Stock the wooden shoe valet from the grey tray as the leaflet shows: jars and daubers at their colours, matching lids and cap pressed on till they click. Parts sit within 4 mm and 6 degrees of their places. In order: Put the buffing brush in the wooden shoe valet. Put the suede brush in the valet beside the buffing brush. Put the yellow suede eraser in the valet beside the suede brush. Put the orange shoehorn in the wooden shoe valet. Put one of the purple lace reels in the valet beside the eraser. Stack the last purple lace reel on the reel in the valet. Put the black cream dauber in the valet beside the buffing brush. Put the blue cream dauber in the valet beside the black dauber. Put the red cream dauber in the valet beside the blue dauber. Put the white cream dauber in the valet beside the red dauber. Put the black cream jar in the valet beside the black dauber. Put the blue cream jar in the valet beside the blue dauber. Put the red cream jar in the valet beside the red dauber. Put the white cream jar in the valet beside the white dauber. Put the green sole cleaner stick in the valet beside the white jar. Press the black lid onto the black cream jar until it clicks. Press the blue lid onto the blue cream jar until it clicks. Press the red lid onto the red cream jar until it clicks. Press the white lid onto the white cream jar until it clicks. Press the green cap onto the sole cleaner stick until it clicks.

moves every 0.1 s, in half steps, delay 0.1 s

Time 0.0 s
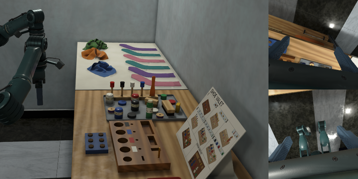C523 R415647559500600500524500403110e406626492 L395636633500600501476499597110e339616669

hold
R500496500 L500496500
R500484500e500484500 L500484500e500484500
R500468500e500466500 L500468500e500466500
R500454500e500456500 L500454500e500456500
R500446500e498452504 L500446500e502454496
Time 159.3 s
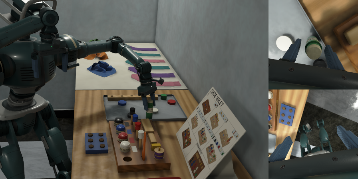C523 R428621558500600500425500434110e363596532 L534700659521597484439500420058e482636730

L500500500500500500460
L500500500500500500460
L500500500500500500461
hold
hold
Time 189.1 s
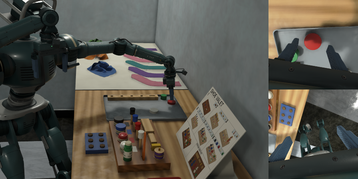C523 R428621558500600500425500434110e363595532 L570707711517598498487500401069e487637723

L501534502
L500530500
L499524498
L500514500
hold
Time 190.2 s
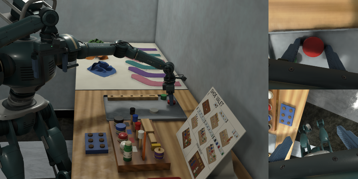C523 R428621558500600500425500434110e363595532 L570716711518598497487500401057e489639721

L500500500500500500460
L500500500500500500490
L500500500500500500490
L500500500500500500490
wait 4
L491480484500502500500
L480460465500504500500
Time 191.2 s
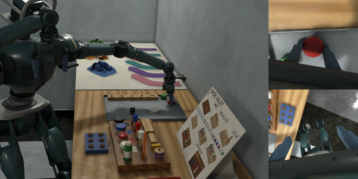C523 R428621558500600500425500434110e363595532 L570715711518598497487500401047e489639721

L466450440500506500500
L456454423500508500500
L451458412501510502500
L448460409501512502500
L448462409498512501500
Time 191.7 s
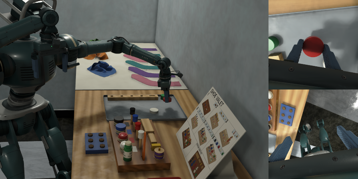C523 R428621558500600500425500434110e363595532 L560703692518598497480500402047e484636728

L447462410498510501500
L446464408498510501500
L447466407501510502500
L447466407501510502500
L447466407500512500500
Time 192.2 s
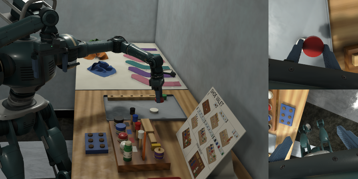C523 R428621558500600500425500434110e363595532 L546693668517598495470500404047e485635727

L448466409498512501500e524492468
L448468409498510501500e528490460
Re497498500 L447468407500510500500e527488453
Re503508500 L446470408500512500500
L447470407498512501500
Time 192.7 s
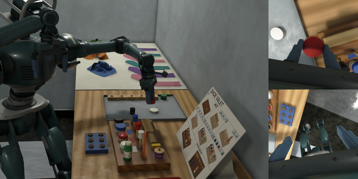C523 R428621558500600500424500434110e363595531 L532684643517598493461500408047e491633718

L446474406500510503500
L446476406500510500500e526482427
L445480404500512500500
L445484404500512500500
L445490404500512500500
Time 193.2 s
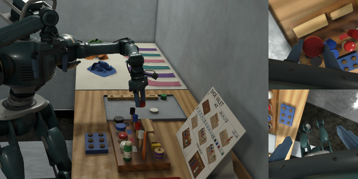C523 R428621558500600500425500434110e363596531 L517678618516598491451500413047e498630700

L446500406500510500500
L446510406498510501500
L450530410498510501500
L454548420499510498500
L465568441499508498500
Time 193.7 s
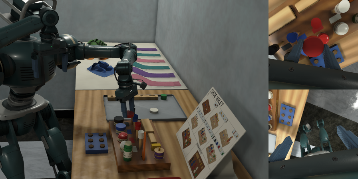C523 R428621558500600500425500434110e363596531 L503681593514598490443500418047e501630676

L479578464
L491570484498502501500
L498550494
L499526498
hold
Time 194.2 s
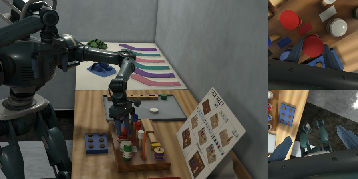C523 R428621558500600500425500434110e363596531 L499698586514598489441500419047e500638667

hold
L501498502
hold
hold
L500504500
L500508500
